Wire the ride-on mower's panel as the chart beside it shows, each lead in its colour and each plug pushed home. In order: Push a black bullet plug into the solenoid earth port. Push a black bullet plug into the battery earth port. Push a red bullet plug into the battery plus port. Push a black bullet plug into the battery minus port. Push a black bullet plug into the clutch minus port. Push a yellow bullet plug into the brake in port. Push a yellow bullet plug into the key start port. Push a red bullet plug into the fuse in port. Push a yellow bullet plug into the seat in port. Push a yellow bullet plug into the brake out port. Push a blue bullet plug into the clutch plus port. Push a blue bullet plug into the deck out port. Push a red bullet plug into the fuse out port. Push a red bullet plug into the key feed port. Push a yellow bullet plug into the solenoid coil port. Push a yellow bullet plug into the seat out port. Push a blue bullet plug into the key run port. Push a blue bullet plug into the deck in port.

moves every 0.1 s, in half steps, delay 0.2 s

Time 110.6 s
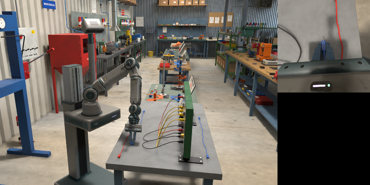C516 R488693607492582443401500514012e486577695

hold
R502474501
R506446505500496500500
R517418518500486500500
R530404533500474500500
R546404548500462500500
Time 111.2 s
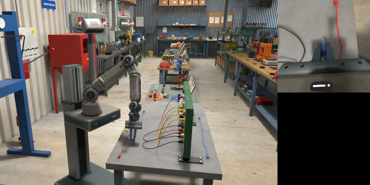C516 R490683608495582443400500509012e480569698

R558410556497456500500
R567422561499452502500
R574434564500450500500
R580450563500448500500
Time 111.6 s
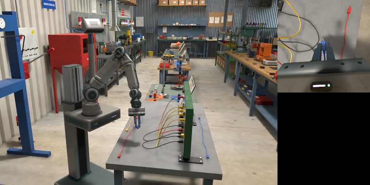C516 R502664620513582444402500478012e462554707

R583464566500448500500
R586482565500450500500
R587496564501450498500
R588512562501448498500
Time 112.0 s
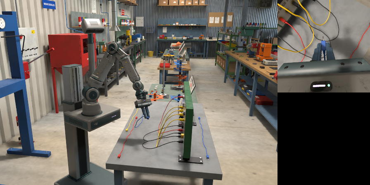C516 R519656634532582452418499443012e453548705

R590526561501448498500
R588540559501448498500
R588550557500448500500
R590556553502448501500
